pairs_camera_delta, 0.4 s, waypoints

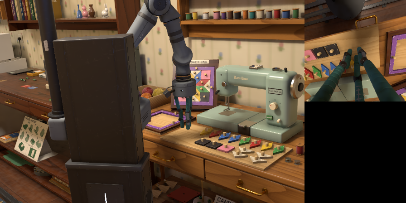R 148 101 1589, 9 95 29, -95 0 30, 22. Base. Camera 1376, -8 -96 -28

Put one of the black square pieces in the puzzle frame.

position x=+56 y=+21 z=-71 rotation rx=-0.5 ry=+0.0 rz=+0.1 | base forward=+0 left=+0 turn_left=+0.0
